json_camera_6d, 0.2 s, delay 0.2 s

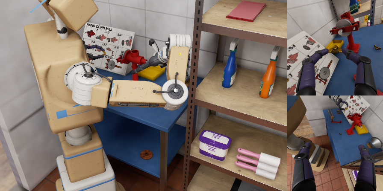R 14 -136 1397, -46 17 87, 76 -44 48, 126, tips 0 -74 146, 0 74 147. L -267 -273 1974, 98 13 14, -2 82 -57, 35, tips 0 26 146, 0 -26 146. Base. Camera 1104, -2 -82 -57
{"right": {"position": [0.014, -0.136, 1.397], "rotation": [-0.463, -0.884, -0.071, 0.761, -0.437, 0.480], "gripper": 0.126, "thumb": [0.000, -0.074, 0.146], "index": [0.000, 0.074, 0.147]}, "left": {"position": [-0.267, -0.273, 1.974], "rotation": [0.189, -0.561, -0.806, -0.021, 0.818, -0.575], "gripper": 0.035, "thumb": [0.000, 0.026, 0.146], "index": [0.000, -0.026, 0.146]}, "base": [0.000, 0.000, 0.000]}

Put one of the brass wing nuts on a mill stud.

{"right": {"position": [0.013, -0.137, 1.398], "rotation": [-0.464, -0.883, -0.070, 0.761, -0.437, 0.480], "gripper": 0.126, "thumb": [0.000, -0.074, 0.146], "index": [0.000, 0.074, 0.147]}, "left": {"position": [-0.269, -0.273, 1.975], "rotation": [0.188, -0.563, -0.805, -0.021, 0.817, -0.576], "gripper": 0.021, "thumb": [0.000, 0.014, 0.142], "index": [0.000, -0.007, 0.140]}, "base": [-0.049, 0.061, -0.163]}
